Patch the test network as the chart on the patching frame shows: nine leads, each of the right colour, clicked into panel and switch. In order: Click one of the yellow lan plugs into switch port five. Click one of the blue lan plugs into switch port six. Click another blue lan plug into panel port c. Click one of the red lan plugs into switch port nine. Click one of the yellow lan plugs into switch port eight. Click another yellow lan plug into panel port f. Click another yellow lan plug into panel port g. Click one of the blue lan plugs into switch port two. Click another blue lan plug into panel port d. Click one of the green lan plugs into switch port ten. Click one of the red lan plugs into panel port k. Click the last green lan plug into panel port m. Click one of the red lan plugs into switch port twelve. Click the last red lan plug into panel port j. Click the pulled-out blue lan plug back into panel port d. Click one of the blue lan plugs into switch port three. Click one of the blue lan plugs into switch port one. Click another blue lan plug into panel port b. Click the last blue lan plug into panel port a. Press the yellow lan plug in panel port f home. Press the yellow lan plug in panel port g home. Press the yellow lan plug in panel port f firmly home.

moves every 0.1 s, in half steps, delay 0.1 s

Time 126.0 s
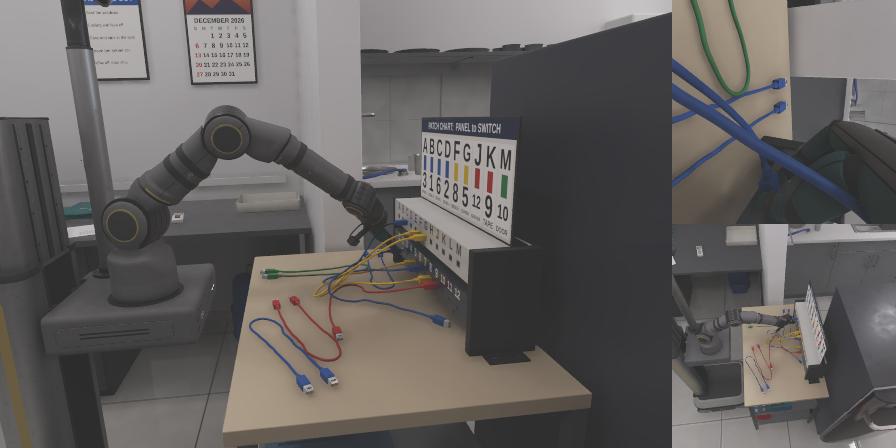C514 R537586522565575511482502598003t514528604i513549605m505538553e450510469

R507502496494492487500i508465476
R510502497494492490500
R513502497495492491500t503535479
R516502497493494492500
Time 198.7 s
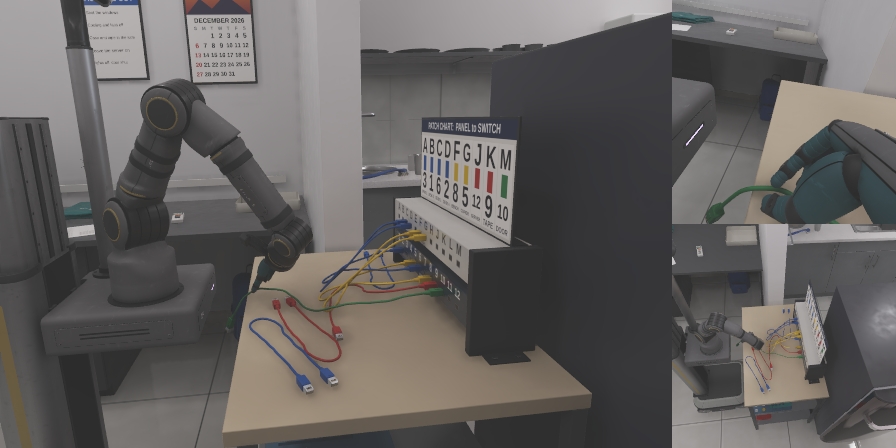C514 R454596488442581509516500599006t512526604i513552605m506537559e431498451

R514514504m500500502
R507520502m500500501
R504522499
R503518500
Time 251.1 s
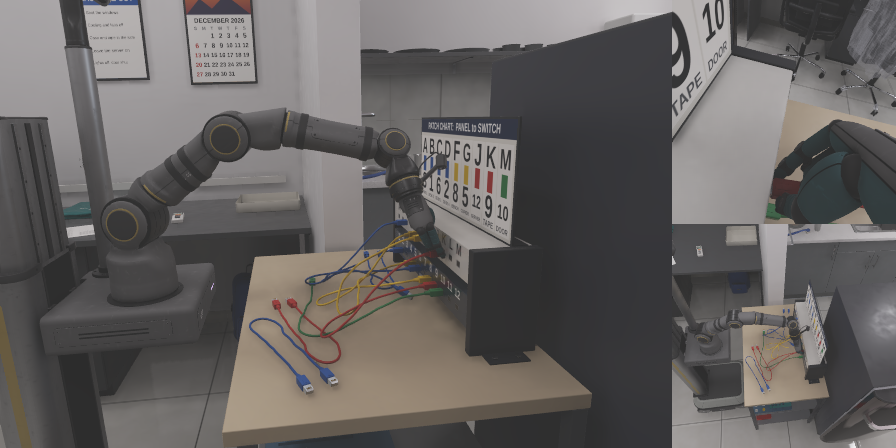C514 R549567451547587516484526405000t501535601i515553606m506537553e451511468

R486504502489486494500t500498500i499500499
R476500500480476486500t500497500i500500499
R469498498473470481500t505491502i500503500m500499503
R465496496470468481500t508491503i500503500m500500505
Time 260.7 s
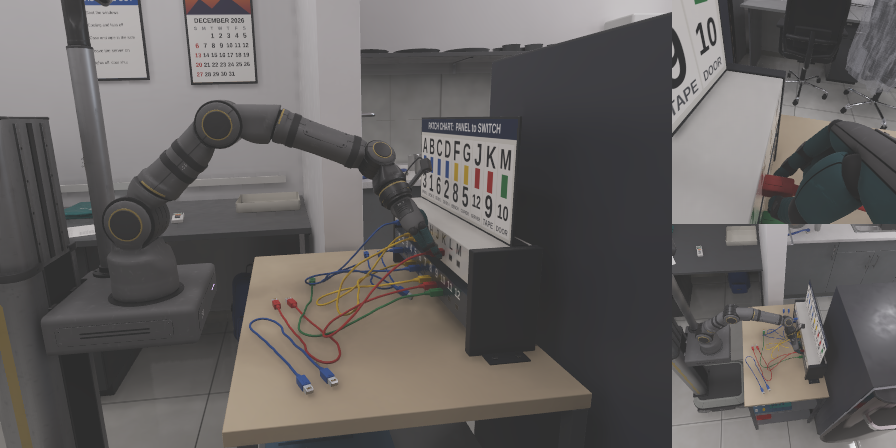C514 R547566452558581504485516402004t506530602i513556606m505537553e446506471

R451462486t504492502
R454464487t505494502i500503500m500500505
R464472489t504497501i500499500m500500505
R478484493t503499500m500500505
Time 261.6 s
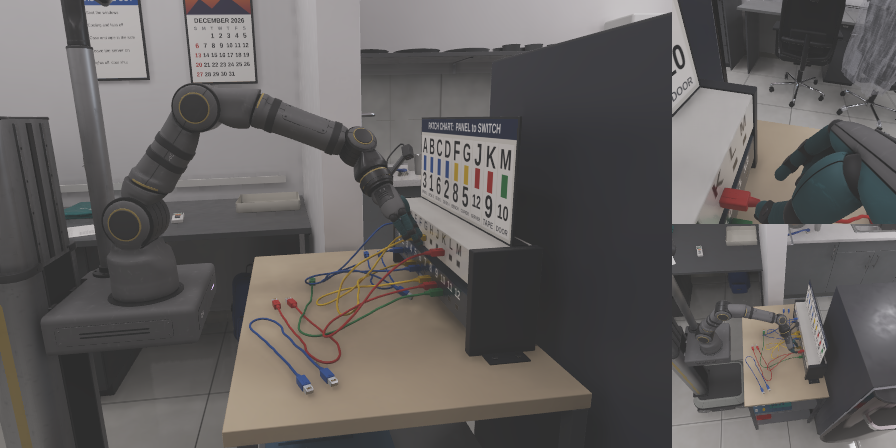C514 R538560450558581504486516402013t512521604i513558605m505537561e437498470

B494487499
B488473498
B482459498
B478450498
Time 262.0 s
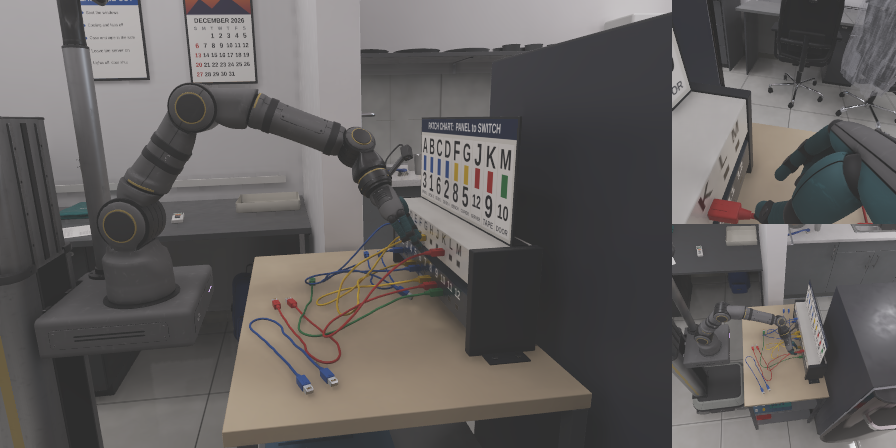C514 R537560444558581504485515402013t513521604i513558605m505536562e435498465

B476446497
B477447496
B479451497
B483461498
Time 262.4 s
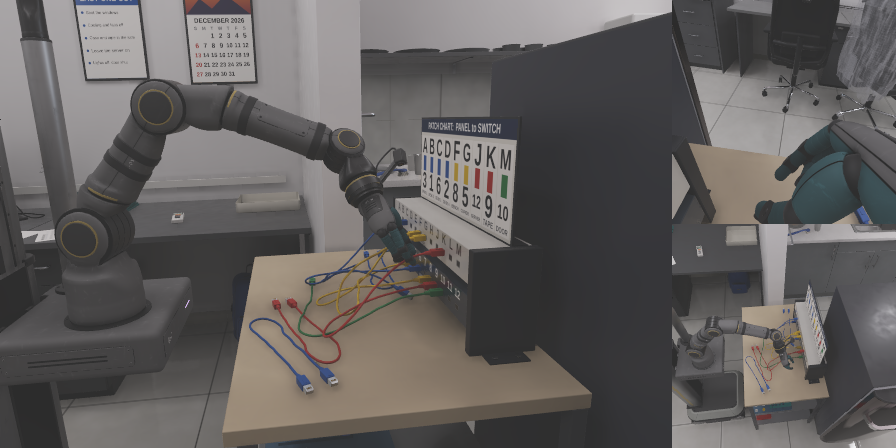C514 R529559417558581504484516402013t513521604i513558605m505536562e427498437

B488474499
B494488499
hold
hold
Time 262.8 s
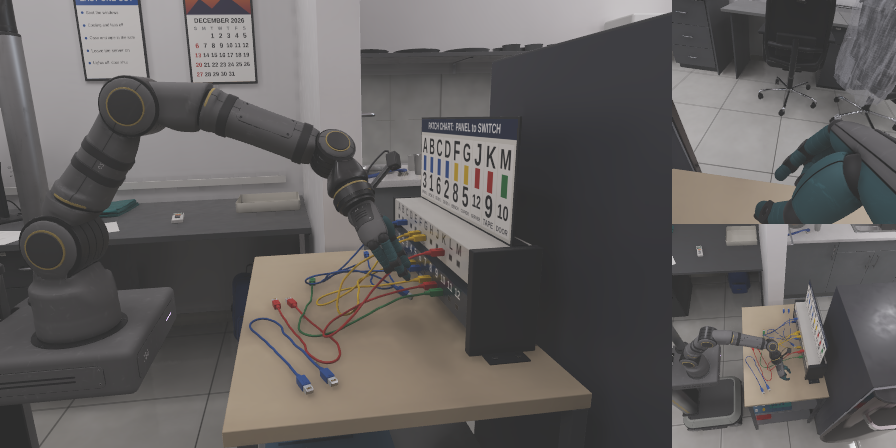C514 R526559406558581504484516403013t513521604i513558605m505536562e425498429

hold
hold
R490504516500490500500
R480510538497476500500
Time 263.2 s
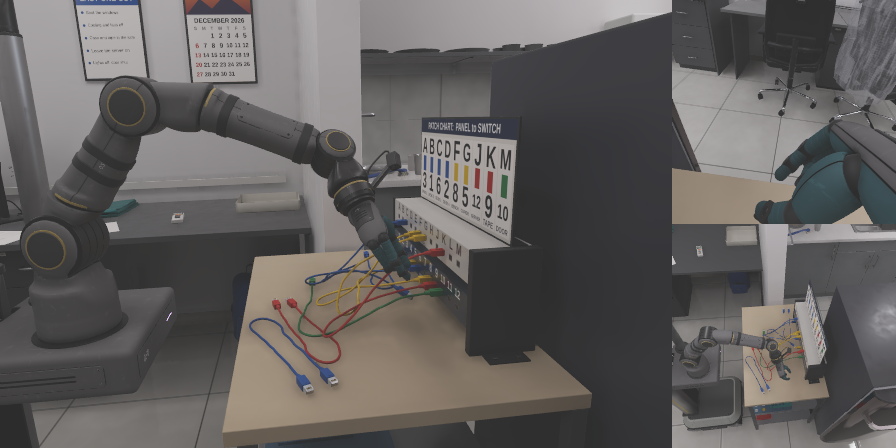C514 R526560407558581504485516402013t513521604i513558605m505536562e425498429

R463518574496456498500
R448526603495438497500
R438532627495426497500
R432536638495418497500
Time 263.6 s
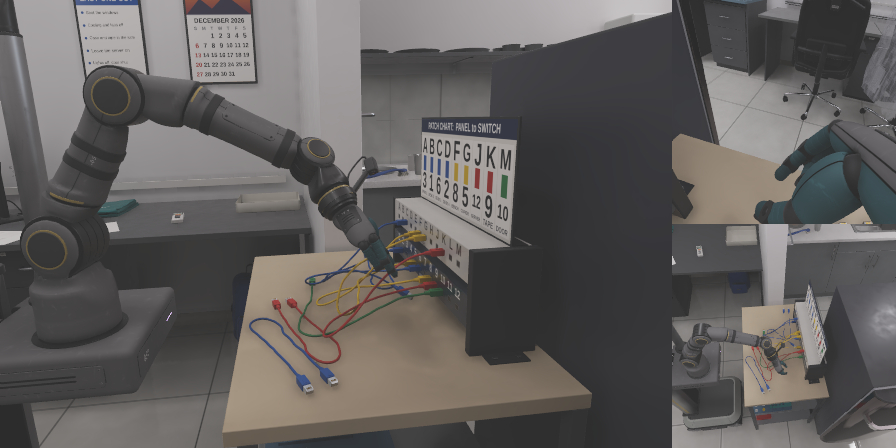C514 R520562419557581515508513401013t513521604i513558605m505536562e419494431

R430536642493416495500
R430538645495414494500
R430538645496414493500
R431538644498414494500
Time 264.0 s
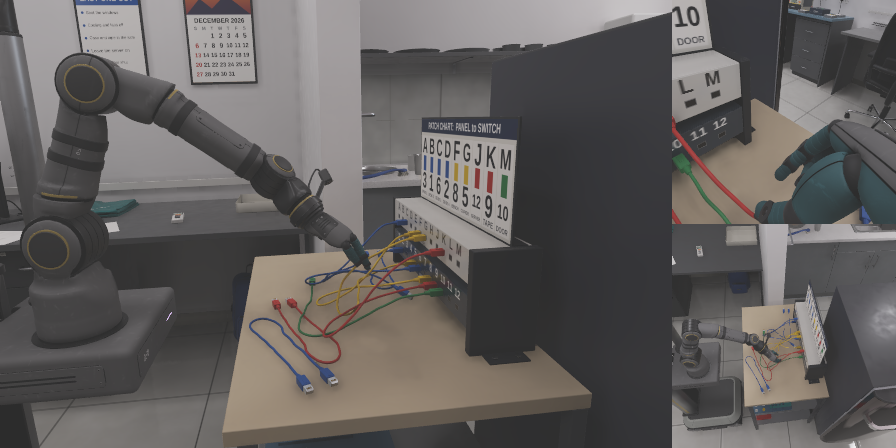C514 R510568442548580536551508414013t513521604i513558605m505536562e407489433

R436534631499422496500
R443532618499430496500
R448530605500436497500
R451532603500438497500e519504476
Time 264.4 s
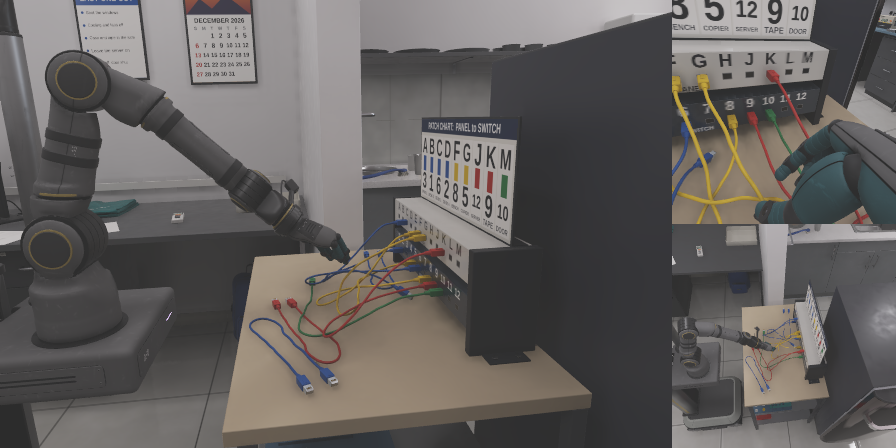C514 R499573463532579552581504442013t513521604i513558605m505536562e403488434

R451530606500436497500
R450532614500434494500
R450538625503432492500
R454550621505438493500
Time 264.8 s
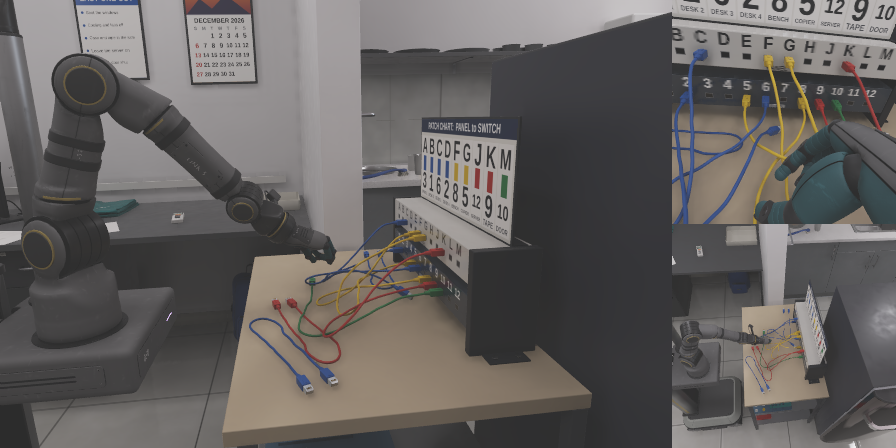C514 R491579480514580559596503473013t513521604i513558605m505536562e407489430

R467562602506454495500
R479568574505470496500
R489564549
R495548528
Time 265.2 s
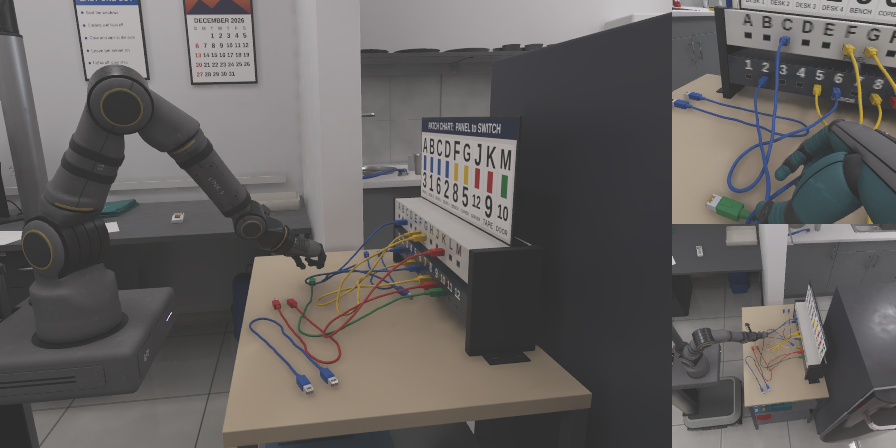C514 R485589496501578563600501498013t513521604i513558605m505536562e420495425

R498528513
hold
R500504500
hold
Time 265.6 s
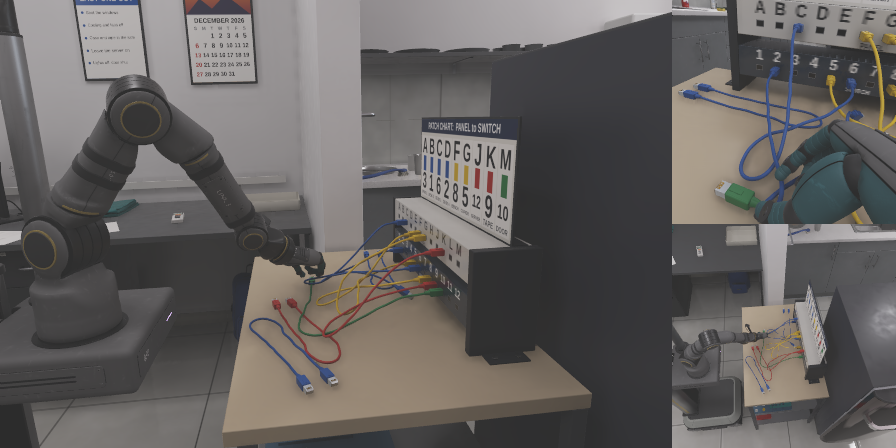C514 R484593498500578563600500499013t513521604i513558605m505536562e426499426

hold
hold
R501496510
R501492523
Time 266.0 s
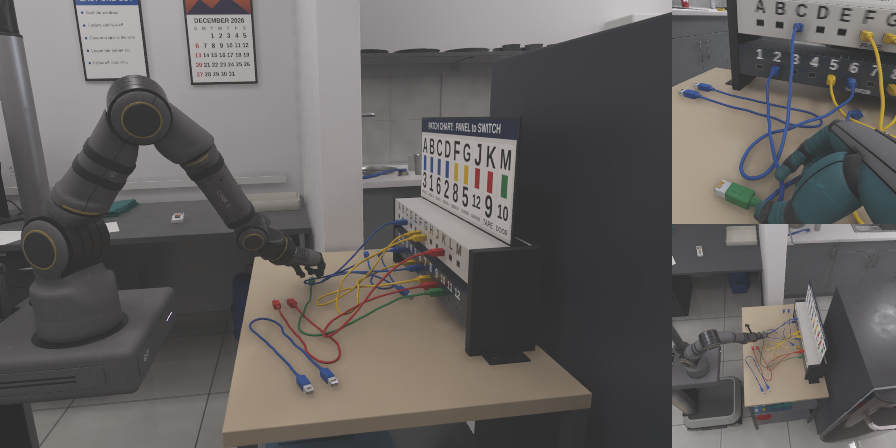C514 R484593499500578563600500499013t513521604i513558605m505536562e427499426

R501500538500498500500
R502510546
R501526538
R502534527
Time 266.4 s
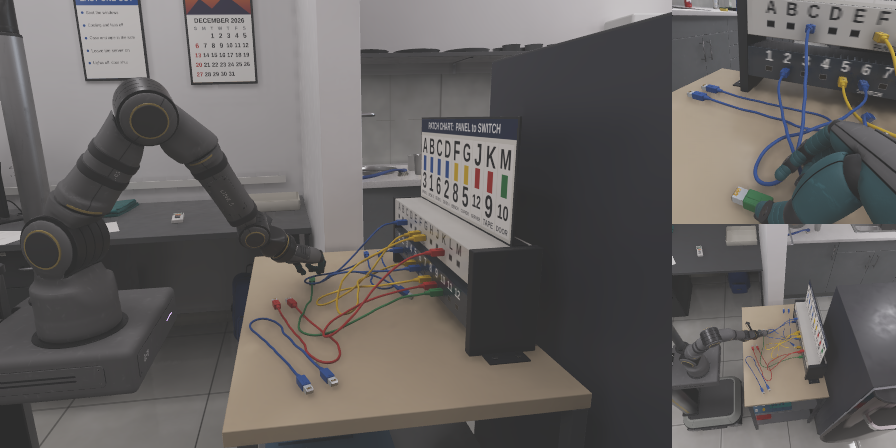C514 R484594504500578563600500500013t513521604i513558605m505536562e428500430

R500536513
R500530506
R500520500
hold
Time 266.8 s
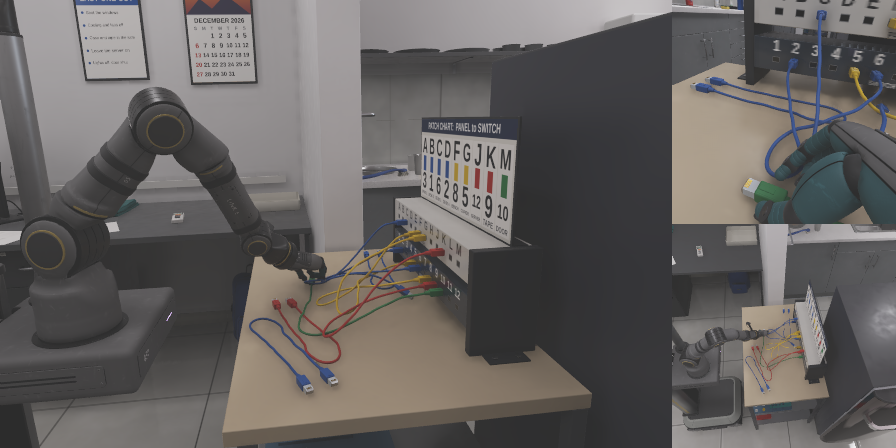C514 R484599507500578563600500500013t513521604i513558605m505536562e432504432

hold
hold
hold
hold
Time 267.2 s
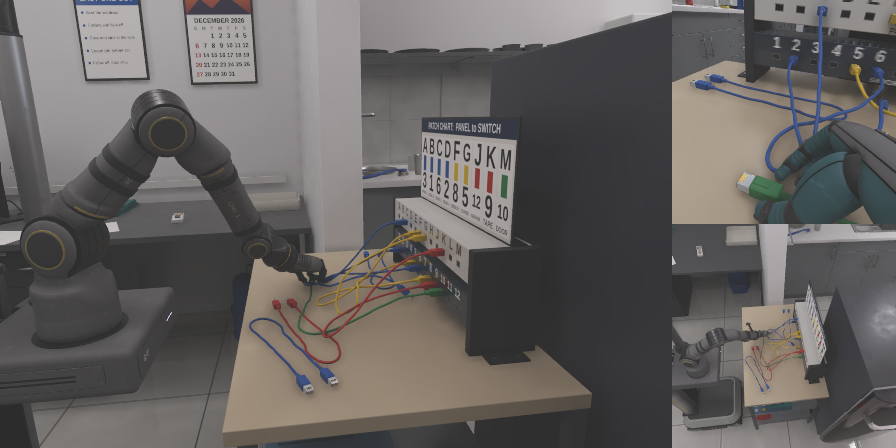C514 R484600507500578563600500500013t513521604i513558605m505537562e433505432

hold
hold
R500500503t500505500i500496500
R498500504500498500500
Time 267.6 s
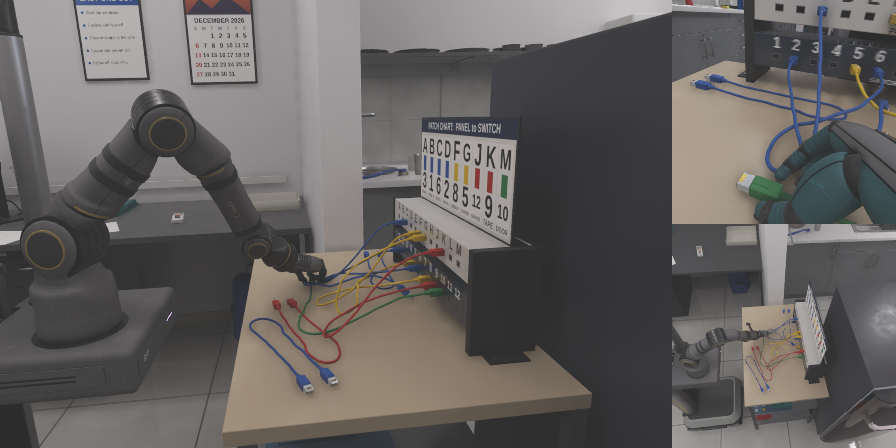C514 R484600507500578563600500500013t513521604i513557605m505537562e433505432

R498500507i500496500
R498498507t499504500i500496500
R497498505500498500500t499504500i500496500
Rt500504500i501496500
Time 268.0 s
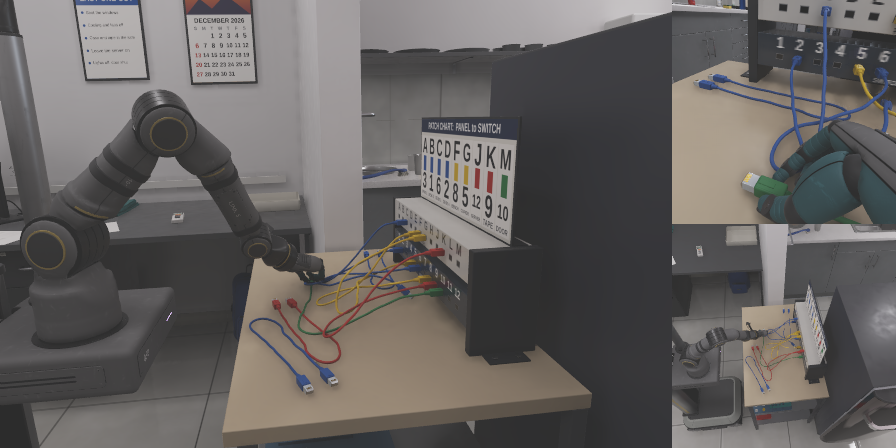C514 R484600508499578563600500501005t513527605i513553605m505537562e433505433

R500500500t500502499i500498499
Rt501507498i501493498m500500499
Rt501509497i501491497m500500497
Rt501506499i501494499
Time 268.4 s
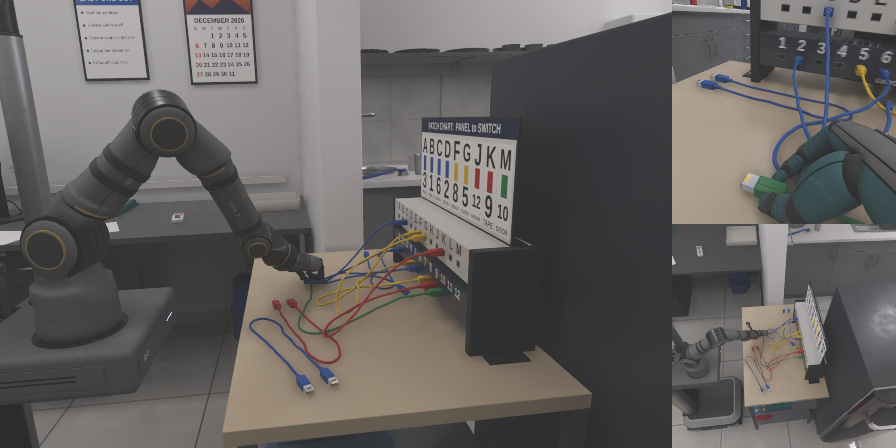C514 R484600508499578563600500502003t513528604i513551605m505537562e433505433

R500498500i501494499m500500497
R490496501t500507498i501493498m500500497
R480494504
R464486504t500508498i501492498m500500497
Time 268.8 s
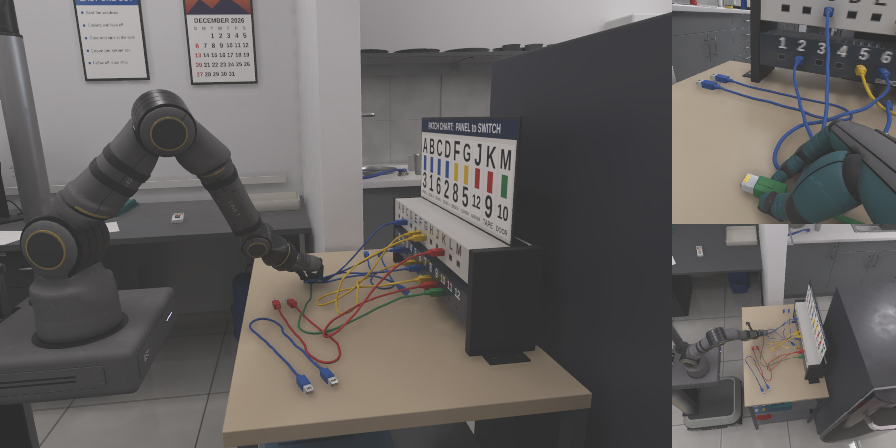C514 R483600508499578563600500502003t513528605i513551605m506537558e433505433

R453478506500502500500
R447468503500504500500
R449458502500506500500m500501498
R458450494500508500500
